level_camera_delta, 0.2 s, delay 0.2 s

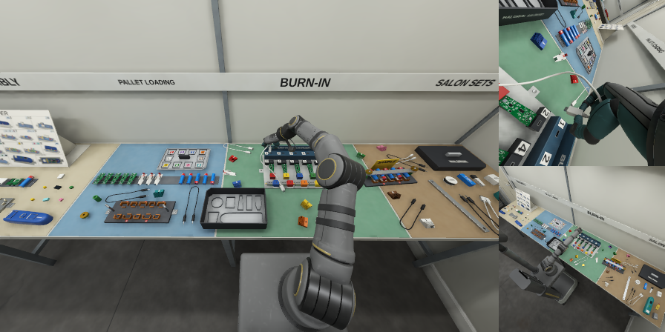R 104 570 635, 7 94 32, -98 1 19, 3, tips 14 27 90, 15 48 93, 5 38 53. Base. Head 0 48. Camera 699, 0 74 67, 100 0 0

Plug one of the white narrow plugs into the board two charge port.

R511519510529480499497t501509496i502492495m500500501
